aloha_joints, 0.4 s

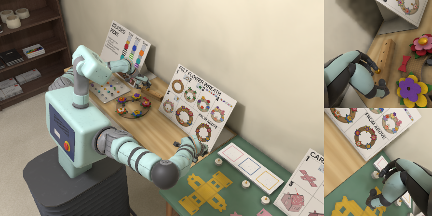R joints 76 118 -83 133 75 -38 58, 424 -386 112, 1 0 -100, 99 10 1, 21, tips 13 16 91, 14 63 91, 5 37 62. L joints 49 60 -31 98 85 -73 28, 584 253 49, -1 -1 -100, -87 50 1, 15, tips 14 -20 91, 14 -59 92, 5 -36 62. Torso joints 175. Base. Camera -312 -992 1253, 48 57 -66, 77 -64 0
[0.854, 1.043, -0.545, 1.708, 1.484, -1.274, 0.487, 0.18, 0.014, -0.020, 0.091, 0.014, -0.059, 0.092, 0.005, -0.036, 0.062, 1.326, 2.058, -1.451, 2.325, 1.303, -0.664, 1.004, 0.26, 0.013, 0.016, 0.091, 0.014, 0.063, 0.091, 0.005, 0.037, 0.062, 0.175, 0.000, 0.000, 0.000]

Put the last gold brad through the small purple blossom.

[0.938, 0.966, -0.569, 1.569, 1.474, -1.277, 0.429, 0.19, 0.014, -0.019, 0.091, 0.014, -0.059, 0.092, 0.005, -0.036, 0.062, 1.327, 2.062, -1.451, 2.327, 1.307, -0.663, 1.001, 0.26, 0.013, 0.016, 0.091, 0.014, 0.063, 0.092, 0.005, 0.037, 0.062, 0.174, 0.000, 0.000, 0.000]
